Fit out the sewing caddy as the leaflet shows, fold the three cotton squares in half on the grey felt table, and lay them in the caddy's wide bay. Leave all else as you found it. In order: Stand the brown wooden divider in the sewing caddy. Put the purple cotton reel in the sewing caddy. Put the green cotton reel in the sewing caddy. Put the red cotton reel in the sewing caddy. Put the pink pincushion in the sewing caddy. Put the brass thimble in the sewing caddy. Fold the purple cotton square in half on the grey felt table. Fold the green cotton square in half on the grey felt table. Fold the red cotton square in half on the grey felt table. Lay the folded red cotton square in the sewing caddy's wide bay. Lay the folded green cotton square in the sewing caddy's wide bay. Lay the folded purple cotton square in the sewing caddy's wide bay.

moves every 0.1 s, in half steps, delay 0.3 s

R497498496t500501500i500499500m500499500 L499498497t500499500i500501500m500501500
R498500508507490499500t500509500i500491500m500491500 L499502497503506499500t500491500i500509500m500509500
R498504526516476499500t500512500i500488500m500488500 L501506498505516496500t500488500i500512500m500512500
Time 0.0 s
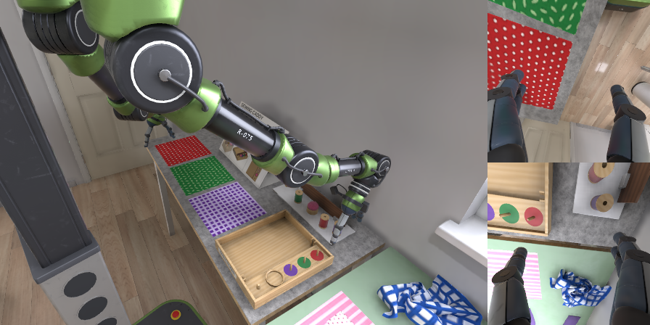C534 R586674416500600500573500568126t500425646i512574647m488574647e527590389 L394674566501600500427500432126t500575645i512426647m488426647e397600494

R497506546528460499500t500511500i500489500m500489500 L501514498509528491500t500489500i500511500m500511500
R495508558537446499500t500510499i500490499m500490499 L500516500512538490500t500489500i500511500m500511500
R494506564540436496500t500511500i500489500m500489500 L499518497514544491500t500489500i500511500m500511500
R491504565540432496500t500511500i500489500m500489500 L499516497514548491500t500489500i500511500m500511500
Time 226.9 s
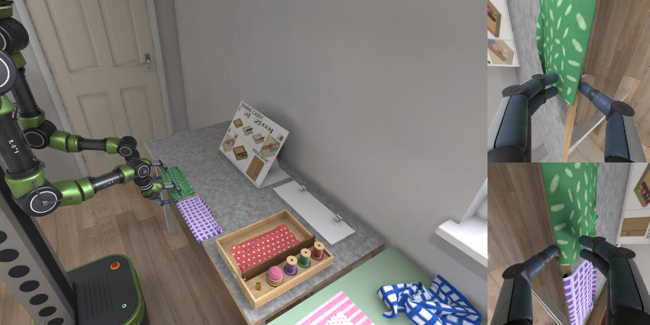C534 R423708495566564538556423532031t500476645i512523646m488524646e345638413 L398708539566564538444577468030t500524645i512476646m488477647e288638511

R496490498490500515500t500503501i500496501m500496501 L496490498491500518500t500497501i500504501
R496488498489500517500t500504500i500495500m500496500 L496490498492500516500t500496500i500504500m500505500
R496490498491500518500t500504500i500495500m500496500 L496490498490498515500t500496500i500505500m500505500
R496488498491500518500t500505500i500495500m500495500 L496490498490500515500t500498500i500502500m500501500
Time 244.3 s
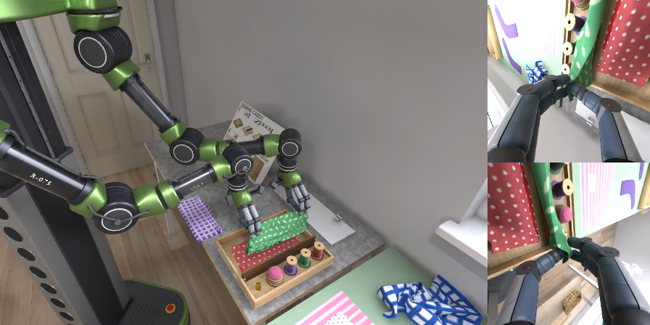C534 R507665401532577445539436434000t500493644i512506646m488507645e418621382 L549665425532577445461564566000t500506643i512493645m488493645e452620457

R490568511505500503500 L488568510505500503500
R485558517505500503500 L484558519505500503500
R480550526507500504500 L479550527507500504500
R476544533509500505500 L476544533507500504500
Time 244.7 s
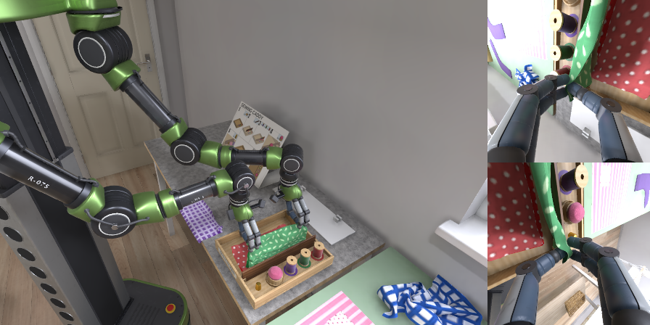C534 R507678398530580448540440431000t500493644i512506646m488507645e418622380 L549678422530580448460561569000t500506643i512493645m488493645e454619456

R472540542509500505500 L473538540509500505500
R471534548509500505500 L469534547511500506500
R467532550511500506500 L468532553511500506500
R466530552511500506500 L466530552511500506500
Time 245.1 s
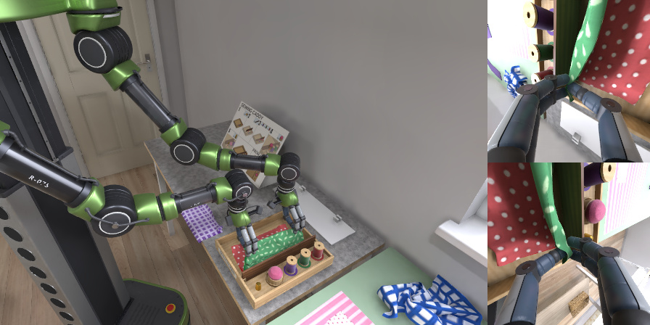C534 R505687402528582450541443429000t500493644i512506646m488507645e418622381 L547687426529582450459558571000t500506643i512493645m488493645e453620456

R467528550511500506500 L467528550511500506500
R471524543509500505500 L471522543509500505500t500499500
R480516530t500499500i500501500m500501500 L480514530t500501500i500499500m500499500
R487506516t500495501i500505501m500504501 L487506516t500506502i500495501m500495501
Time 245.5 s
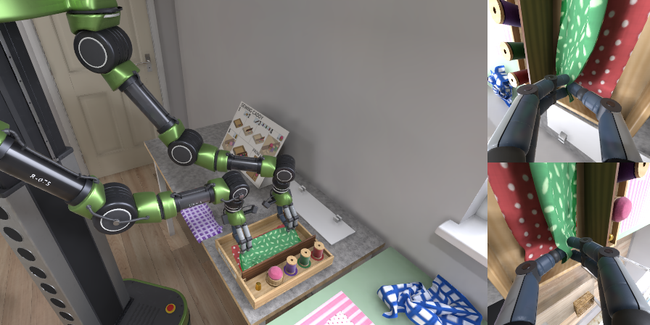C534 R500693410526585454543448426000t500493644i512506646m488507645e417622383 L542693434526585455457552574000t500506643i512493645m488493645e450622459

R493498505t500492502i500508501m500507501 L495498506t500509502i500493501m500493501
R496494500m500506501 L495494502
R496494500 L496492500
R496490503 L495490502i500498500
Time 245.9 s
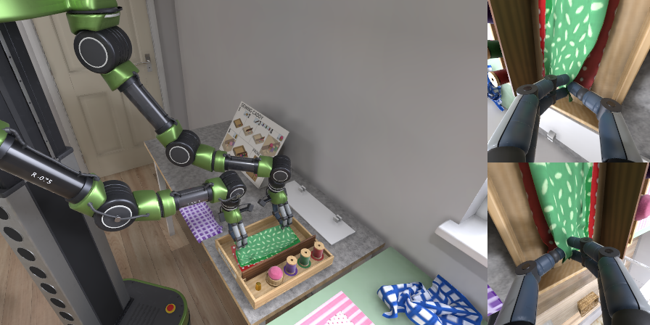C534 R497696416524587457544451425000t500491644i512507646m488508645e417622385 L539696440524587458456549576000t500508644i512492646m488492645e448624460

R493482510499500497500i500501500 L492482507496500498500
R490472515496500495500 L488472514495500497500
R486462518490500493500 L485462519489500494500
R485454519486500493500 L485452519487500491500
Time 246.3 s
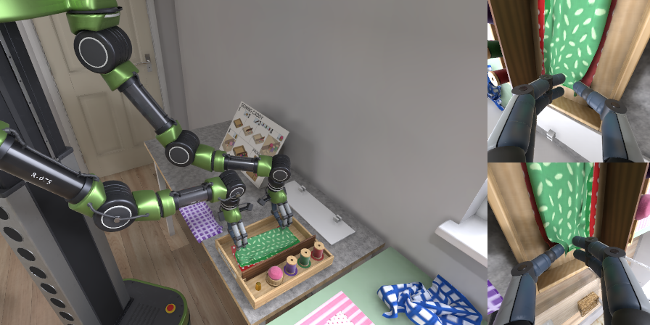C534 R496695417524587458544451424012t500485646i512514647m488514646e416622385 L538695441524587458456549576012t500515646i512486646m488486646e447624461

R485440517479500489500 L486438518480500487500
R488426514474500484500 L488426514474500484500
R490424511473500483500 L492426512473500483500
R492432507474500484500 L494434508476500485500
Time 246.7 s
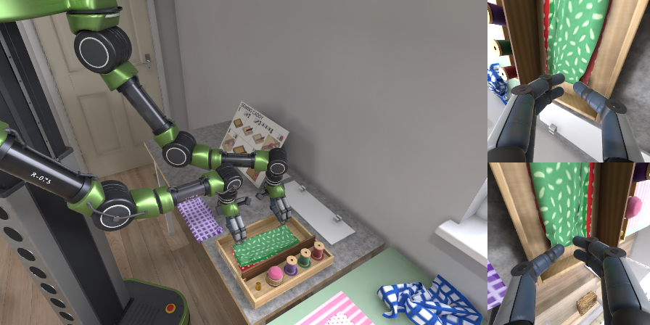C534 R495690419527585454542447426012t500485646i512514647m488514646e415622387 L537690443527585454458553573012t500516646i512486646m488486646e443626463

R494454503 L494456503482500491500
hold
L496490498
R498496499498500499500
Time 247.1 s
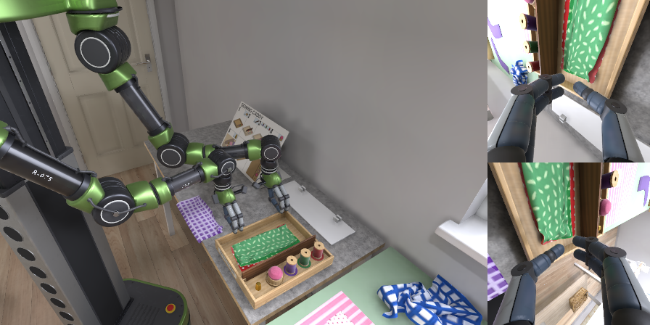C534 R494679421533575443538434435012t500485646i512514647m488514646e412622390 L536679445533575443462566565012t500516646i512486646m488486646e437629466

R498498499
hold
hold
hold
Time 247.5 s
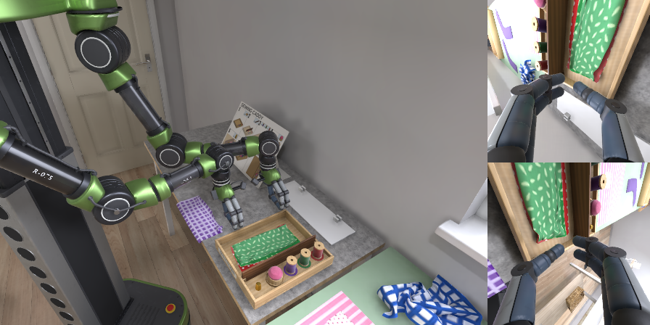C534 R494676422535572440536431437012t500485646i512514647m488514646e412622391 L536676445535572440464569562012t500516646i512486646m488486646e436630467

R497498496
hold
hold
hold
hold
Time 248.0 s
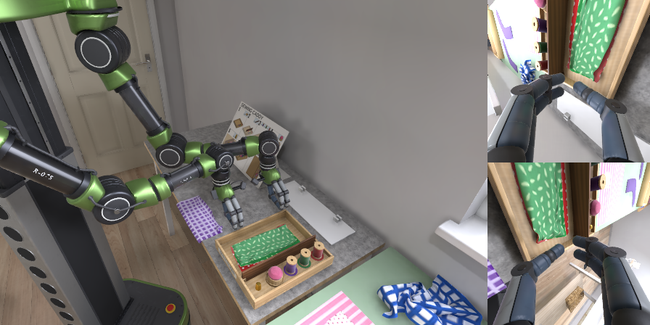C534 R494676422535572440536431438012t500485646i512514647m488514646e412622391 L535676446535572440464569562012t500516646i512486646m488486646e436630467

R487502477500492500500t500492500i500508500m500508500 L481498488501492498500t500509500i500491500m500491500
R475504453500484500500t500488500i500512500m500512500 L464502479501484498500t500512500i500488500m500488500
R456508419500472500500 L436506462501472498500
R444508395499464497500 L417506452499464497500
R437510377499456497500 L399508443498458499500
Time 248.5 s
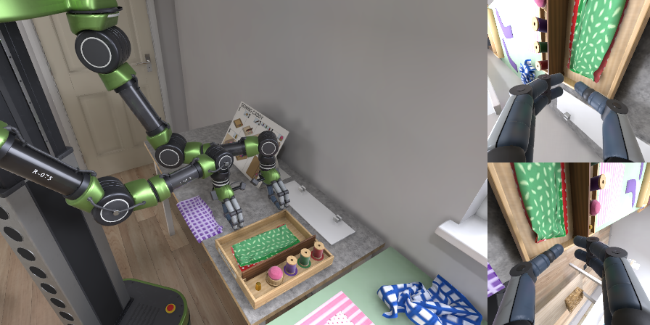C534 R493676420536572441537431438020t500481646i512518647m488518646e411623391 L535676445536572441463569562020t500520646i512482646m488482646e436630467

R438510373499454497500 L387510439498454499500
R442512373498452499500 L383512435498452499500
R446512375498452499500 L379512433498452499500
R446512378496452498500 L377512429498452499500
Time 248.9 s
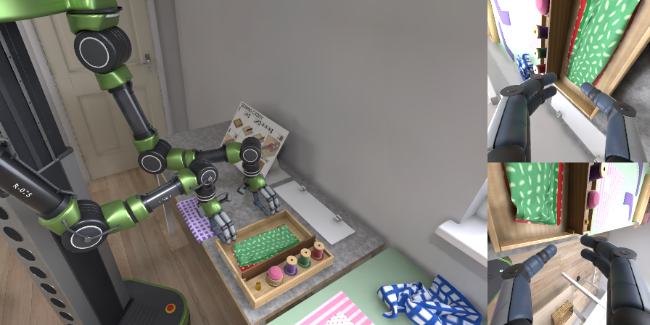C534 R485678404548572449548431447036t500473646i512526647m488526646e398632378 L522677438548572449452570553036t500527646i512474646m488474646e421635465

R449512381496452498500 L376512427498452499500
R451510387496452498500 L379512426497452496500
R454510393498454499500 L384510428497454496500
R462508413498462499500 L401508439498462499500
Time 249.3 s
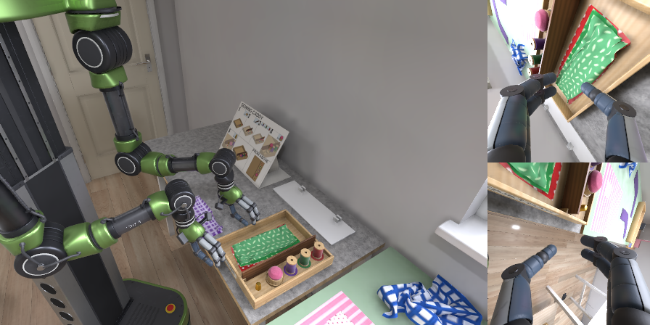C534 R477680385560571464560430462036t500473646i512526647m488526647e379637363 L503680427560571463440570538036t500527646i512474646m488474646e401638466

R471506433498472499500 L423506453498472499500
R483504459498482499500 L453504473497482501500
L475504487
hold
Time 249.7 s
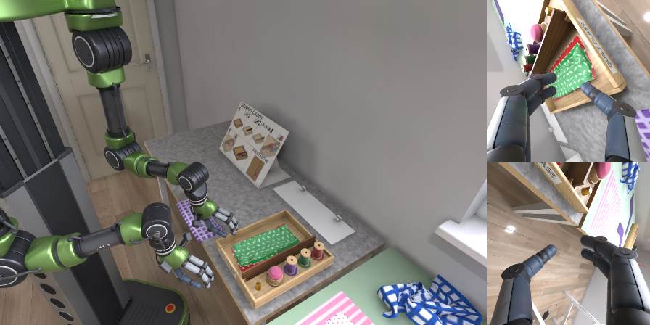C534 R470681369567571479568430478036t500473646i512526647m488526647e363637357 L486681416568570479433571522036t500528646i512474646m488474646e389637472

L496500500
hold
hold
B499499502
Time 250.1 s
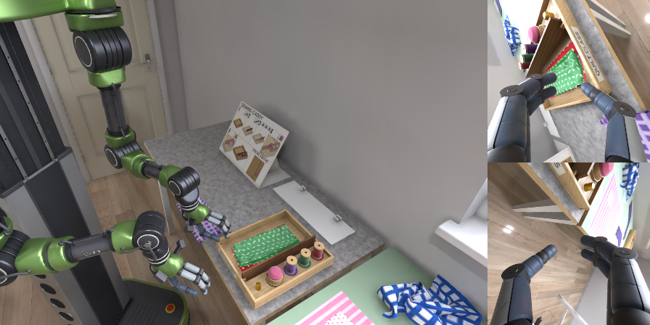C534 R469682365568571483569429482036t500473646i512526647m488526646e358637357 L482682414569570482432571518036t500528646i512474646m488474646e388637475

B497498510
B493496522
B490494535
B487492545
B484490554
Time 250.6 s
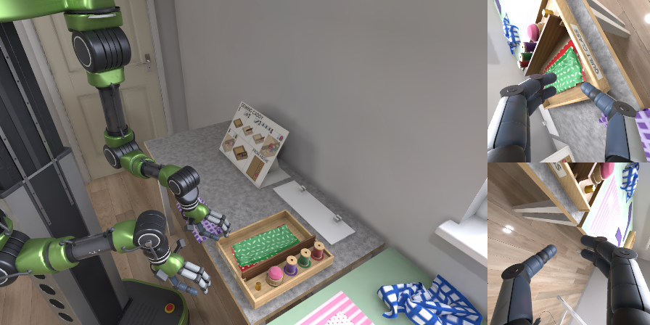C534 R469682367569571484569429484036t500473646i512526647m488526647e358637357 L481682416569571483431571516036t500528646i512474646m488474646e387637475

B481488563
B479486570
B478485575
B478484578
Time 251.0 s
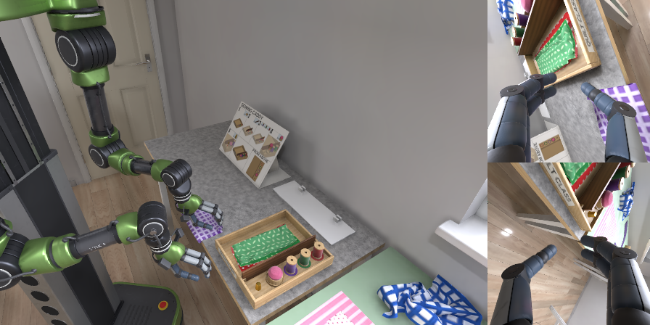C534 R469682380570571493571429493036t500473646i512526647m488526647e360637354 L473682430570571493430571507036t500528646i512474646m488474646e374637475

B477484580
B477484580
B478485578
B479486573
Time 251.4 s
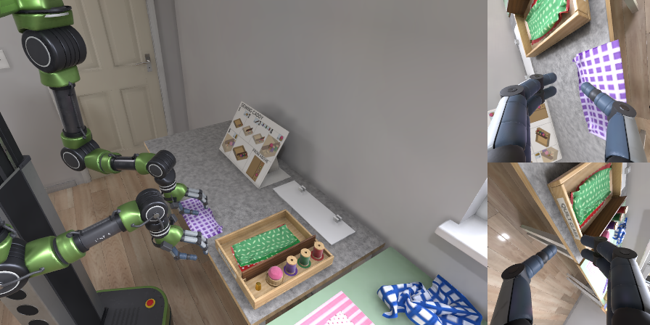C534 R464682399570571509570429509036t500473646i512526647m488526647e364637351 L457682449570571509430571491036t500528646i512474646m488474646e351637471

B480487567
B482488560
B485490551
B488492540
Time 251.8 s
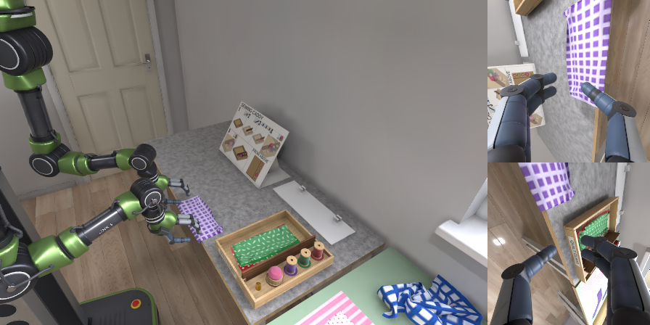C534 R455682417566571525566429525036t500473646i512526647m488526647e368637348 L437682465567571524434571476036t500528646i512474646m488474646e329637462

B492495529
B495497518
hold
hold
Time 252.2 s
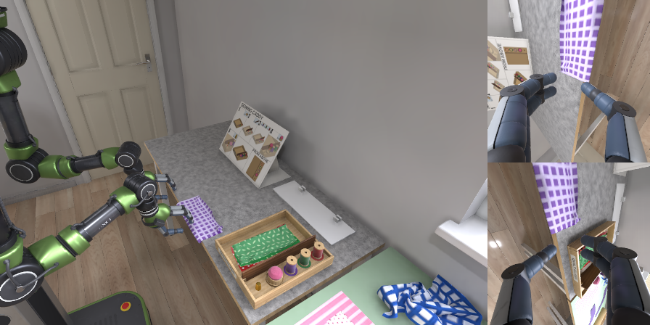C534 R448682427562571534562429534036t500473646i512526647m488526647e372637346 L423682472563570533438571467036t500528646i512474646m488474646e315637453

hold
hold
hold
R511518506495500509500t500499500i500501500m500501500 L509518505495500509500i500499500m500499500
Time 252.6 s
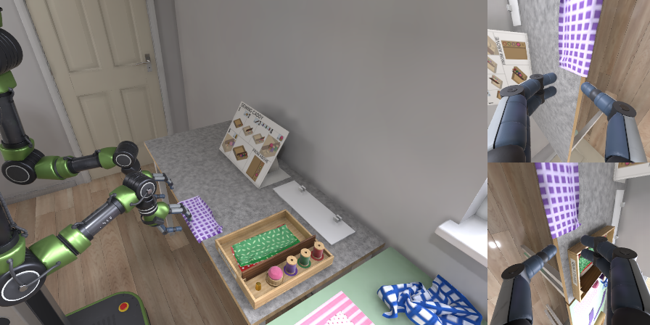C534 R447682429561571535562429535036t500473646i512526647m488526647e373637346 L422682473562571535439571465036t500528646i512474646m488474646e312637451

R522540514488500519500 L521540511490500520500
R539564525482500531500 L537564519482498531500
R547578531478498538500 L545578526478498538500
R550582533478498538500 L547582527477498540500
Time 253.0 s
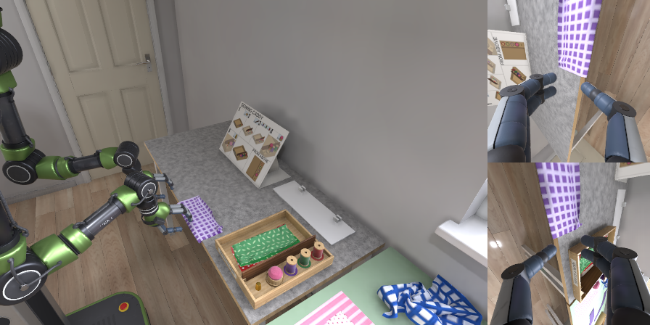C534 R447683429560572534563431536037t500472646i512527647m488526647e373637347 L422683473560572534437569465037t500528646i512473646m488474646e313637451

R546578528479498536500 L542578524479498536500
R531566518484500526500 L528566515483500527500
R518554509491500518500 L516554508
R505546503 L505546503495500509500
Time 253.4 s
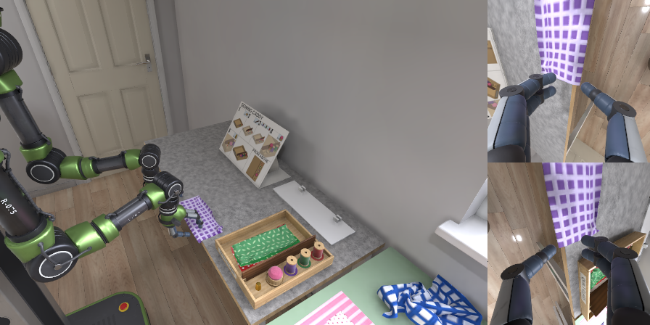C534 R455696434544586526574449543038t500472646i512527647m488527647e384638361 L429696477544586526425551457037t500528646i512473646m488473646e330638453

R500538500 L500538500
R498526499 L498528499
R498514499
R495506497 L496506498
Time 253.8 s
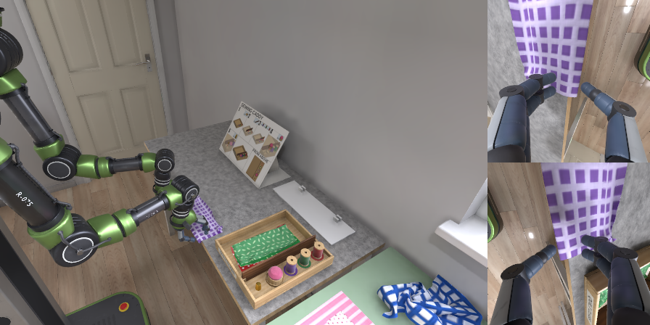C534 R458706436535591521579459546038t500472646i512527647m488527647e392636370 L432705478535591521421541455037t500528646i512473646m488473646e342636456

R489506494 L493506496
R486506493i500499500 L489504494
R483504489500500500500m500498500 L488504494500500500500i500502501
R481502488505500491500 L486500493505500491500
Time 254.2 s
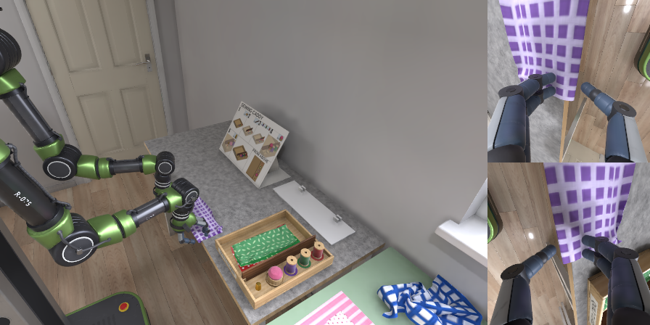C534 R457707435536591521579459545039t500472646i512528647m488528646e393636370 L432707478535591521421541454038t500528646i512472646m488472646e343636456

R481498488509500482500i500495500m500495500 L486498493510500480500i500504500m500503500
R482494491515500472500m500494500 L484494492517500473500i500505499m500503500
R486492493519500467500i500495499 L487492491520500465500i500505499m500503500
R489496494521500464500i500498500m500499500 L490496493521500464500i500501500m500501500
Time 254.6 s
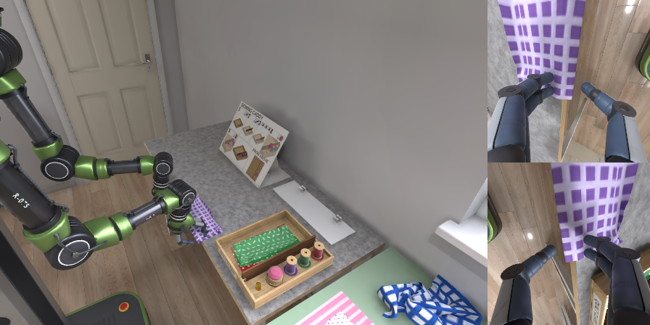C534 R456708434538590522578456545041t500472646i512530647m488530647e391636368 L430708478538590522422544455040t500528646i512470648m488471647e340637456

R495506497522500462500i500501500 L496506495522500462500
R502512501522500462500m500501500 L502512501522500462500i500499500m500499500
R509514505523498465500m500501500 L509514505521502464500
R518510509517498471500 L517510511517502471500
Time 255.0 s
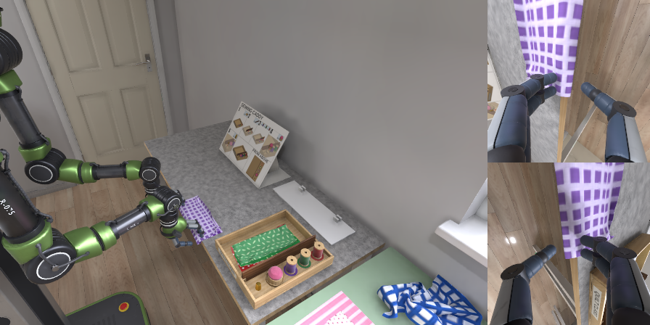C534 R454707433553579530569439540036t500472646i512525647m488525647e383638360 L429707477553579531432561460036t500528646i512474647m488474647e329638453

R522506514512500481500t500501500i500499500m500499500 L524506515i500501500
R520498513504500493500t500504499i500497499m500496499 L520500513503500495500t500496499i500503499m500503499
R512494508497500505500t500504500i500496500m500496500 L512494506497500505500t500496500i500504500m500503500
R504492502494500512500t500502499i500498499m500498499 L504492502492500512500t500498500i500502500m500502500
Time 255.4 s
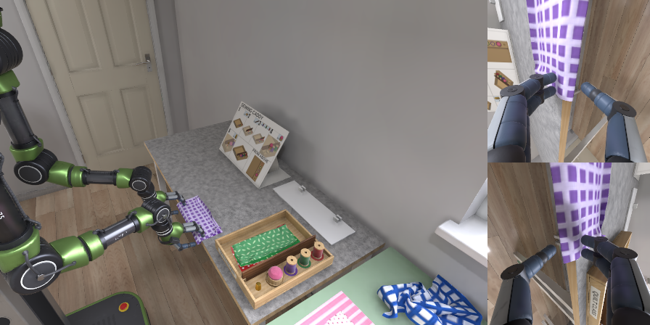C534 R456709435566565538556424533038t500472646i512527647m488526647e378638353 L431709478566564539444576468037t500528646i512474647m488473647e321638452

R498490499492500516500t500504499i500497499m500497499 L500490500491500513500t500496499i500503499m500503499
R496490498492500516500t500502500i500499500m500499500 L496488498490500515500t500496500i500504500m500504500
R496488498490500515500t500503500i500498500m500498500 L496488498492500516500t500496500i500504500
R496488498490500515500t500501501i500499501m500498501 L496488498492500516500t500497501i500503501m500503501
